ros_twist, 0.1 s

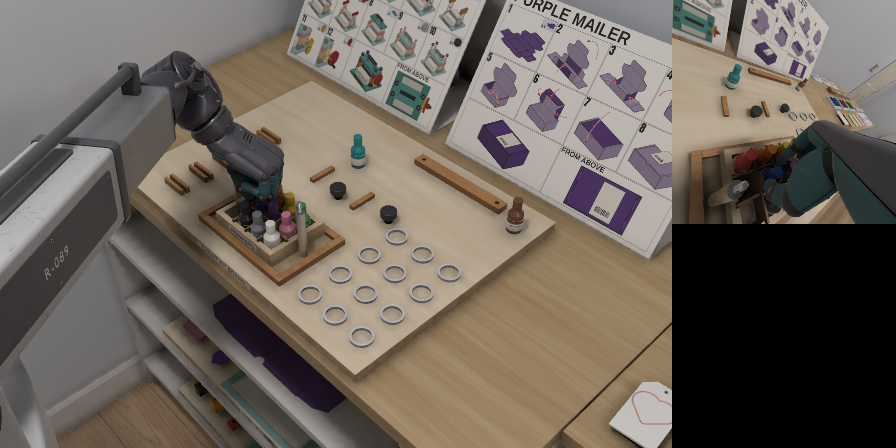R 501 463 87, -5 0 -100, 84 -54 -4, 4, tips 21 28 122, 21 67 123, 5 29 74, -9 31 82, -18 33 72. Base. Camera 232 -449 868, 30 68 -67, 91 -42 -3

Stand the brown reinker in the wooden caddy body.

twist: {linear: {x: 0.010, y: -0.002, z: 0.017}, angular: {x: 0.00, y: 0.00, z: 0.00}}
gripper: {position: 0.004}
thumb: {thumb_x: 0.000, thumb_y: 0.000, thumb_z: 0.000}
index: {index_x: 0.000, index_y: -0.011, index_z: -0.001}
middle: {middle_x: 0.000, middle_y: 0.000, middle_z: 0.000}
ring: {ring_x: 0.000, ring_y: 0.000, ring_z: 0.000}
little: {little_x: 0.000, little_y: 0.000, little_z: 0.000}
cmd_vel: {linear: {x: 0.000, y: 0.000}, angular: {z: 0.00}}
